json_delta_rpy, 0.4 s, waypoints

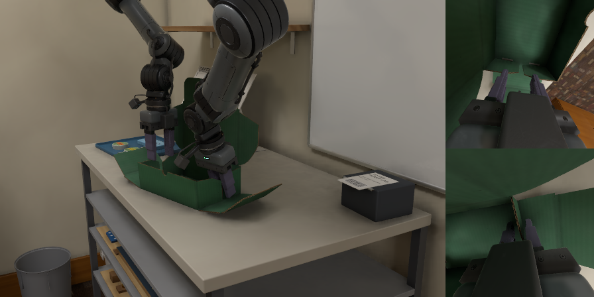R 325 -127 29, 33 5 -94, 15 -99 0, 26. L 277 99 82, 0 0 -100, -99 -14 0, 49. Base. Camera -342 -995 422, 59 77 -25, 79 -61 -1

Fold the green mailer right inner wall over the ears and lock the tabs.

{"right": {"position": {"x": -4.2, "y": -22.0, "z": 70.0}, "rotation": {"roll": 0.0, "pitch": -0.5, "yaw": -0.1}, "grip": 0.19}, "left": {"position": {"x": -1.5, "y": 2.1, "z": -11.0}, "rotation": {"roll": 0.4, "pitch": -0.1, "yaw": 0.7}, "grip": 0.54}, "base": {"forward": -0.1, "left": 0.4, "turn_left": 0.0}}
